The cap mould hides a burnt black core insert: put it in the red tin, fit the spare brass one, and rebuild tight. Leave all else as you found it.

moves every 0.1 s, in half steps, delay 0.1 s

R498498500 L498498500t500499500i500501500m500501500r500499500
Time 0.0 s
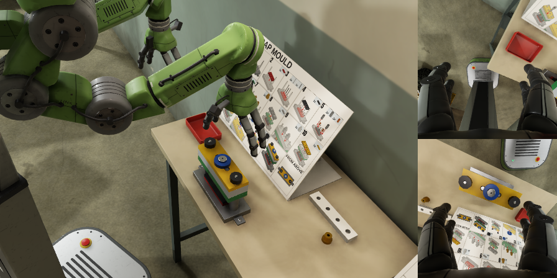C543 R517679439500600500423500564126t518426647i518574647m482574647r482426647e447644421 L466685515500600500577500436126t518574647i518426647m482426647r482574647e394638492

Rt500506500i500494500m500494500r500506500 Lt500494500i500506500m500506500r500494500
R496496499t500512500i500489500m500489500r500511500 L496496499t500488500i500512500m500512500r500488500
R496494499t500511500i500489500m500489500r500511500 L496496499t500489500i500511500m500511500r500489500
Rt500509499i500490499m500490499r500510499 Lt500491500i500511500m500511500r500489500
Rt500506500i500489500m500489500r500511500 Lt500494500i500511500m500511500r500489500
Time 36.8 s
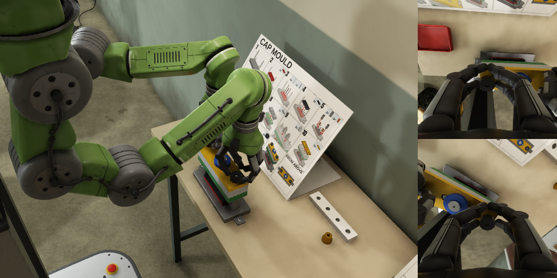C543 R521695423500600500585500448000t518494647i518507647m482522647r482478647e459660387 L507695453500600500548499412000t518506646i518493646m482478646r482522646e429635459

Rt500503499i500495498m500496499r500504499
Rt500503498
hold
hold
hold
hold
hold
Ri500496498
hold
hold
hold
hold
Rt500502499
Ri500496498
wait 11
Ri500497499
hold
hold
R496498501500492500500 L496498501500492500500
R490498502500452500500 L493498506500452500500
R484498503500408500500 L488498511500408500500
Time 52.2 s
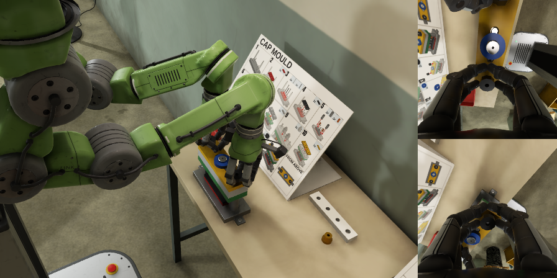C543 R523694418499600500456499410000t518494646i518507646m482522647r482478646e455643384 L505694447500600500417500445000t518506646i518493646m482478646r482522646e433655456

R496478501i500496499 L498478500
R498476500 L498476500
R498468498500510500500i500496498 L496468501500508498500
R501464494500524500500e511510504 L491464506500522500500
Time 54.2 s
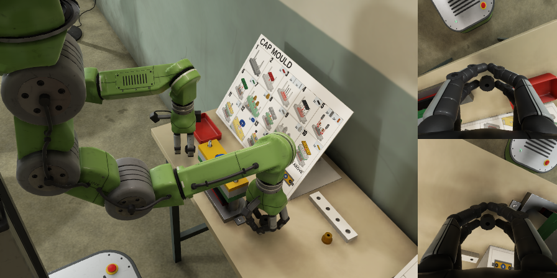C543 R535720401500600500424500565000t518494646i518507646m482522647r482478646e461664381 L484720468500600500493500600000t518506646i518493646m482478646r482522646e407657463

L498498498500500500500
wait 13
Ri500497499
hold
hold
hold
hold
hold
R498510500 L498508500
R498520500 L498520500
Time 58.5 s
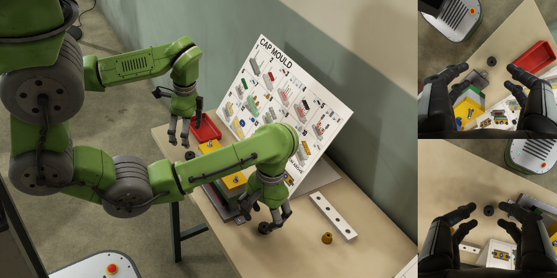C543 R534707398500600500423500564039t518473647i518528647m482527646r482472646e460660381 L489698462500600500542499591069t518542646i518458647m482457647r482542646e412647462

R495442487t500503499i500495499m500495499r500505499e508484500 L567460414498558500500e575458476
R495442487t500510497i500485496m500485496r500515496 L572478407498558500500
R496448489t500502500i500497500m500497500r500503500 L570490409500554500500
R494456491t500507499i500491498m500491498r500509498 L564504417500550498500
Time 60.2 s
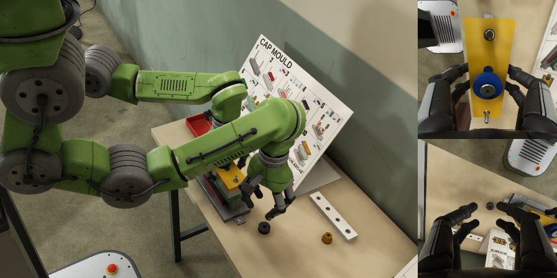C543 R533692395500600500423500564033t518476647i518524647m482524646r482476647e461653380 L510706435500600500589500545054t518536647i518467647m482467647r482536647e435643452

L498492502t500465488i500545480m500545480r500453480
L498482500t500463486i500548476m500548476r500450477
L498468500
L498458500t500465486r500452477
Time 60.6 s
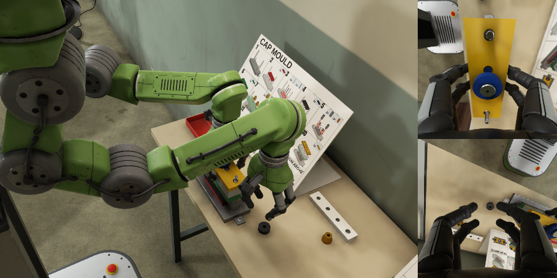C543 R533692395499600500423500564033t518476647i518524647m482524646r482476647e461653380 L511704435499600500589501545049t518533646i518468646m482468646r482533646e435642452

L498446500
L498440498
L498444500
R497496503e500492500 L497452503e506488499
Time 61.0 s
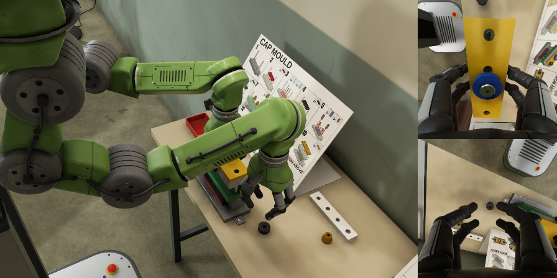C543 R533692395500600500423500564033t518476647i518524647m482524646r482476647e461653380 L511694435500600500589500545049t518533646i518468646m482468646r482533646e435638452

R490486512 L495454507
R479476525 L489458517
R461482547 L477472538
R447492569 L467486556
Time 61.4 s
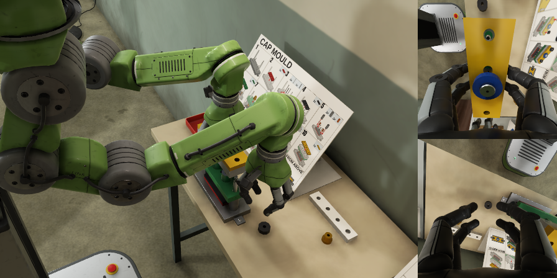C543 R530689399500600500423500564033t518475647i518524647m482524646r482476647e458650381 L509686438500600500589500545049t518533646i518468646m482468646r482533646e433636454

R442498580 L461494574
R440500583 L457492583
R442502580 L452494590
R447504575 L451494595e457512530
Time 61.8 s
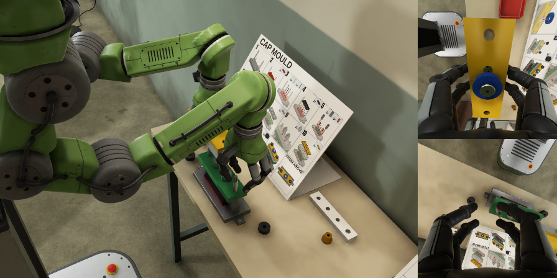C543 R518689416500600499423500564033t518475647i518524647m482524646r482476647e453652383 L501686454500600500589500545049t518533646i518468646m482468646r482533646e423638461

R460514554e498506509 L452494592e463520526
R474522532e485486499 L456494587e470520523
R487516515e489486496 L461494576
Re498498498 L465496565
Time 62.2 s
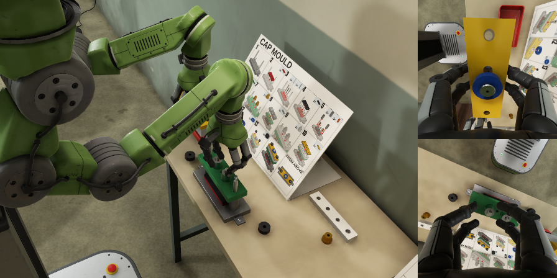C543 R511692426499600499423500564033t518476647i518524647m482524646r482476647e450651384 L491686474500600499589500545049t518533646i518468646m482468646r482533646e416642466

L472496551
L478494540
L486494521e497506505
Le502506502
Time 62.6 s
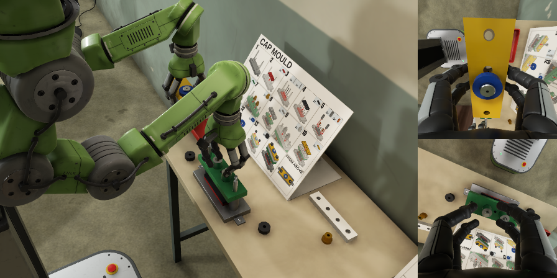C543 R511693427499600500423500564033t518475647i518524647m482524646r482476647e450651384 L485686485500600500589500545049t518533646i518468646m482468646r482533646e413643467

hold
hold
hold
hold
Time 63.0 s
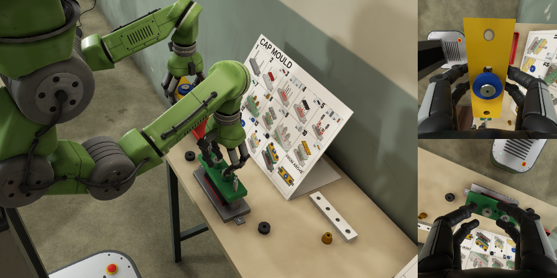C543 R511693427499600500423500564033t518475647i518524647m482524646r482476647e450652384 L485686485500600500589500545049t518533646i518468646m482468646r482533646e413643467

R497498497
hold
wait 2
R497510497
R497522497
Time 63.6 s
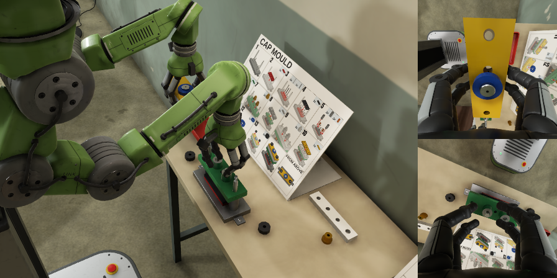C543 R511694426499600500423500564033t518475647i518524647m482524646r482476647e450652383 L485686485500600500589500545049t518533646i518468646m482468646r482533646e413643467

R498530498
R498534498
R498532498
R498526498
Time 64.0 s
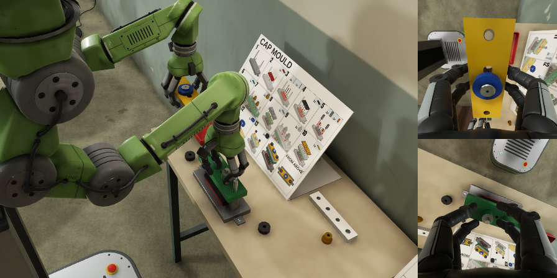C543 R511701426499600500423500564033t518475647i518524647m482524646r482476647e449656383 L485686485500600500589500545049t518533646i518468646m482468646r482533646e413643467

R498518498
R498514498t500503500i500497500m500498500r500503500
Rt500505500i500495500m500496500r500505500
Rt500505500i500495500m500496500r500505500
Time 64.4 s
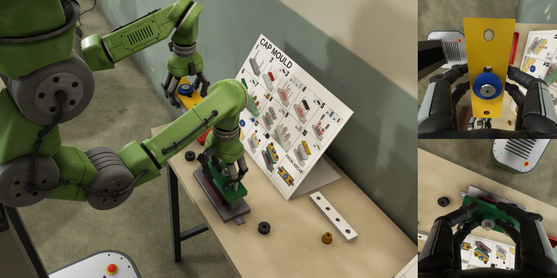C543 R511704426499600500423500564028t518478647i518522647m482523646r482478647e449658383 L485686485500600500589500545049t518533646i518468646m482468646r482533646e413643467

R498498498t500505500i500495500m500496500r500505500
Rt500505500i500495500m500496500r500505500
Rt500505500i500495500m500499500r500501500
Rt500505500i500495500m500501500
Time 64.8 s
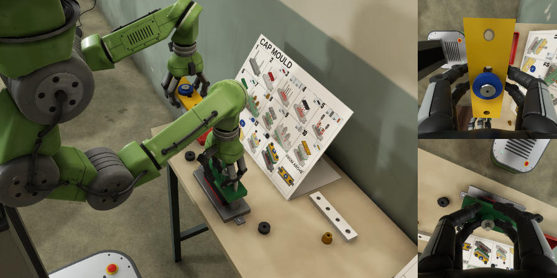C543 R511704426500600500423500564015t518485647i518516647m482520647r482481647e449658383 L485686485500600500589500545049t518533646i518468646m482468646r482533646e413643467

Rt500505500i500495500
Rt500505500i500495500
Rt500505500i500495500
Rt500505500i500494500
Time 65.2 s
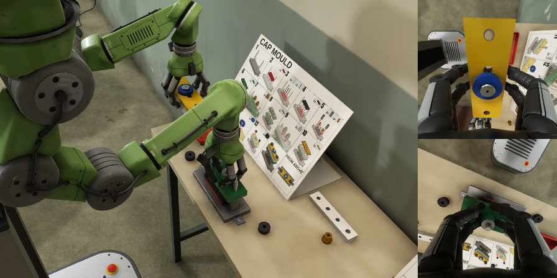C543 R511704426500600500423500564004t518491647i518510647m482522647r482481647e449658383 L485686485500600500589500545049t518533646i518468646m482468646r482533646e413643467

Rt500505500i500494500
Rt500501499i500497499m500497499r500504499
Rt500504497i500493496m500491497r500510497
hold
Rt500502499i500497498m500495499r500505498
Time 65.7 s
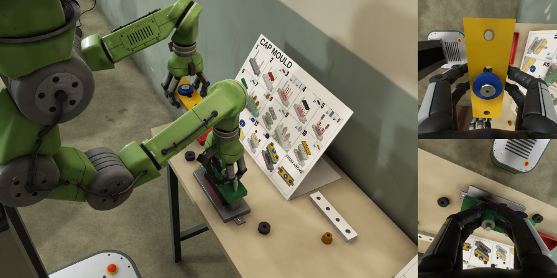C543 R511704426499600500423500564000t518494646i518506646m482520646r482482647e449658383 L485686485500600500589500545049t518533646i518468646m482468646r482533646e413643467

hold
hold
hold
hold
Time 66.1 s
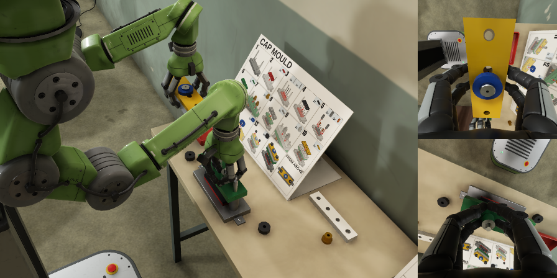C543 R511704426499600500423500564000t518494646i518507646m482521647r482482646e449658383 L485686485500600500589500545049t518533646i518468646m482468646r482533646e413643467

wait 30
R498496498
R498490498
R498482498
R498476498
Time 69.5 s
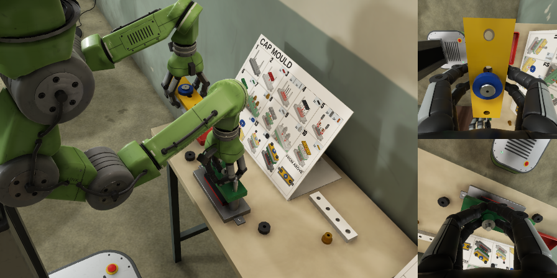C543 R511703426500600500423500564000t518494646i518507646m482521647r482482646e449657383 L485686485500600500589500545049t518533646i518468646m482468646r482533646e413643467

R498470498
R498460498
R502450498
R521442491
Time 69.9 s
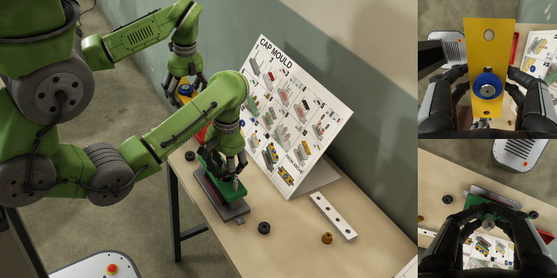C543 R511696426500600500423500564000t518494646i518507646m482521647r482482646e450653383 L485686485500600500589500545049t518533646i518468646m482468646r482533646e413643467

R544440484
R575474476
R600514468e567490518
R611538464
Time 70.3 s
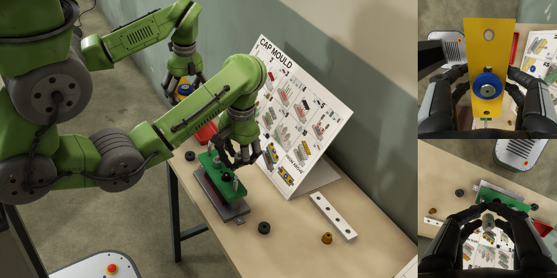C543 R523688422499600500423499564000t518494646i518507646m482521647r482482646e461647387 L485686485500600500589500545049t518533646i518468646m482468646r482533646e413643467

R609548464 L500494498
R595564467
R580578472
R551586481
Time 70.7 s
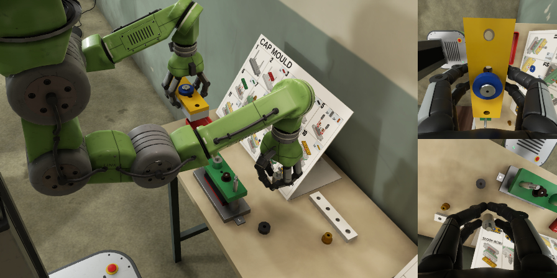C543 R546701415498600500423498564000t518494646i518507646m482521647r482482646e477650389 L486686485500600500589500545049t518533646i518468646m482468646r482533646e413643467

R527586490
R509572496
R500552500
R496528501501500496500
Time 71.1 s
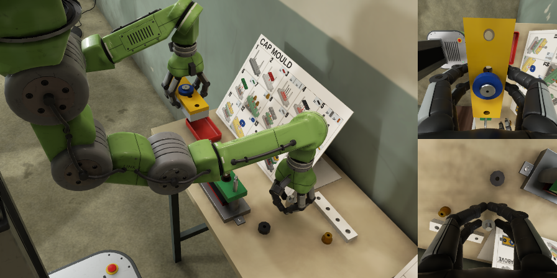C543 R553718413498600500423499564000t518494646i518507646m482521647r482482646e480655389 L486686485500600500589500545049t518533646i518468646m482468646r482533646e413643467

hold
hold
hold
hold
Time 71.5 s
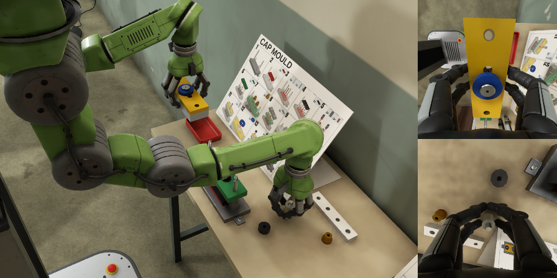C543 R552720413500600500423500564000t518494646i518507646m482521647r482482646e479655389 L485686485500600500589500545049t518533646i518468646m482468646r482533646e413643467

hold
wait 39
R498500498
R498512498
R498524498
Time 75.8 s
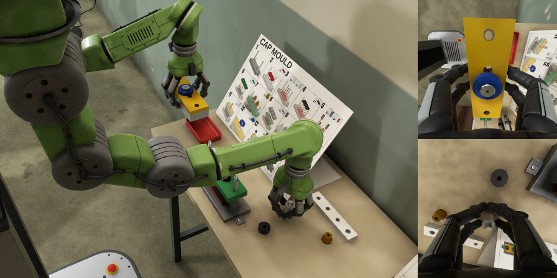C543 R552722413500600500423500564000t518494646i518507646m482521647r482482646e479656389 L486686485500600500589500545049t518533646i518468646m482468646r482533646e413643467

R498526498
R498520498
R498510500t500497500i500502500m500497499r500502499
Rt500488501i500511501m500501500r500497500
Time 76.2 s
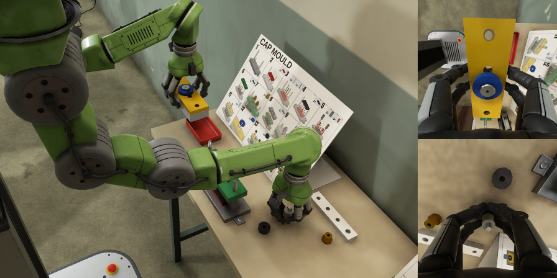C543 R553726413500600500423500564000t518493646i518507646m482521647r482482646e479657389 L486686485500600500589500545049t518533646i518468646m482468646r482533646e413643467

R496498499500498498500t500483501i500517501m500504500r500494500
Rr500494500
Ri500509500
Rr500498500
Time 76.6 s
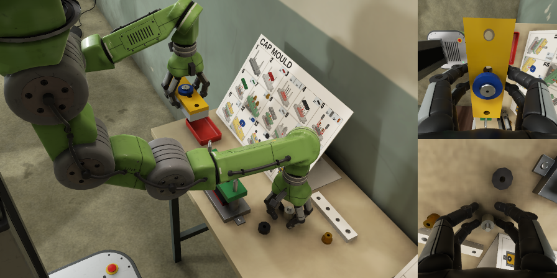C543 R552726413500600500422500563030t518476647i518523647m482524647r482476646e479657389 L485686485500600500589500545049t518533646i518468646m482468646r482533646e413643467

hold
hold
R498476498
R498450498
R494424501
